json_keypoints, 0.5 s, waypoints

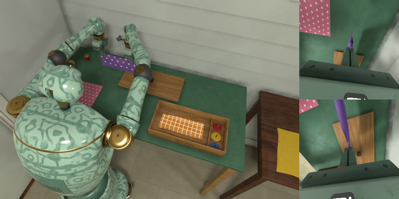R 663 -91 195, -1 0 -100, 100 -6 -1, 2. L 676 113 193, 0 0 -100, 100 -6 0, 2. Base. Camera -193 -443 1035, 58 15 -80, 29 -96 3
{"right": {"points": [664.1, -90.5, 314.5, 652.1, -90.4, 194.6, 673.9, -91.6, 194.4]}, "left": {"points": [676.4, 113.4, 313.2, 687.1, 112.6, 193.2, 665.4, 113.8, 193.2]}, "base": [0.0, 0.0, 0.000]}

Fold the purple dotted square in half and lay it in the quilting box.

{"right": {"points": [664.1, -91.3, 314.3, 653.0, -91.1, 194.4, 673.0, -92.3, 194.2]}, "left": {"points": [676.5, 113.0, 313.2, 686.3, 112.3, 193.2, 666.3, 113.5, 193.2]}, "base": [-50.8, -116.5, -0.055]}
